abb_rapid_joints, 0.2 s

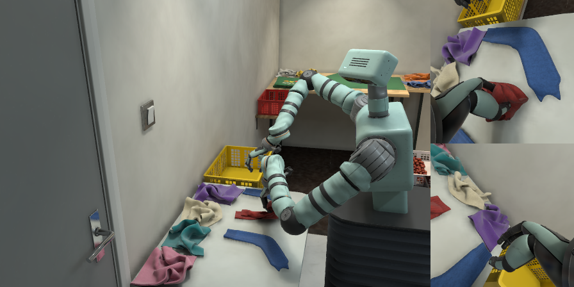R joints 107 63 -119 118 -153 54 -94, 509 -183 232, 0 0 -100, 100 9 0, 27, tips 13 20 104, 18 59 105, 3 59 105. L joints 49 17 -49 101 84 -127 85, 397 5 152, -42 22 -88, -78 42 47, 1, tips 18 -40 101, 17 -68 107, 2 -40 106. Torso joints 227. Base. Camera 160 1434 997, 29 -89 -36, -95 -30 -3
T_ROB_R: MoveAbsJ [107.0,62.8,-118.7,118.4,-153.5,54.5,-94.3], vmax, fine, tool0;
T_ROB_R: g_MoveTo 26.6;
T_ROB_R: Set_thumb [12.5,19.6,104.4];
T_ROB_R: Set_index [17.6,59.0,105.0];
T_ROB_R: Set_middle [3.3,58.7,105.0];
T_ROB_L: MoveAbsJ [49.4,17.3,-48.7,100.8,83.9,-127.2,85.2], vmax, fine, tool0;
T_ROB_L: g_MoveTo 1.1;
T_ROB_L: Set_thumb [18.2,-40.1,100.8];
T_ROB_L: Set_index [17.3,-67.7,107.1];
T_ROB_L: Set_middle [1.6,-40.1,106.2];
Set_torso [227.2];
Set_base [0.0,0.0,0.0];

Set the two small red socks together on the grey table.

T_ROB_R: g_MoveTo 26.8;
T_ROB_R: Set_thumb [12.9,20.2,105.0];
T_ROB_R: Set_index [17.6,59.3,105.0];
T_ROB_R: Set_middle [3.3,59.5,104.9];
T_ROB_L: MoveAbsJ [50.5,16.7,-48.6,98.4,85.9,-128.1,86.8], vmax, fine, tool0;
T_ROB_L: g_MoveTo 0.0;
T_ROB_L: Set_thumb [14.9,-46.6,97.9];
T_ROB_L: Set_index [17.3,-66.9,107.1];
T_ROB_L: Set_middle [4.3,-31.5,101.3];
Set_base [0.0,-0.2,0.0];
